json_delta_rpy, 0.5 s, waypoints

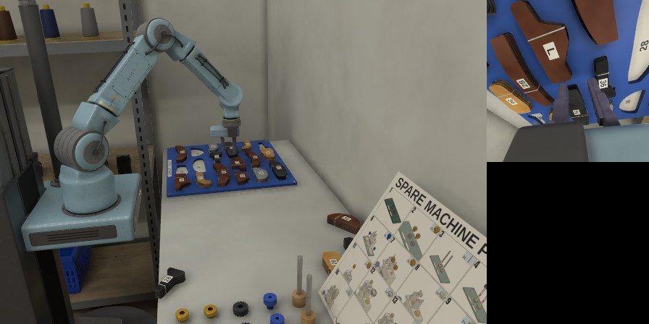R 517 271 844, 0 0 -100, -100 8 0, 28. Base. Camera 351 -1164 1367, 13 92 -37, 99 -15 -3

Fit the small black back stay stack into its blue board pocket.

{"arm": {"position": {"x": -55.8, "y": -172.1, "z": 0.3}, "rotation": {"roll": 0.2, "pitch": 0.3, "yaw": -7.7}}, "base": {"forward": 0.0, "left": -0.1, "turn_left": 0.0}}
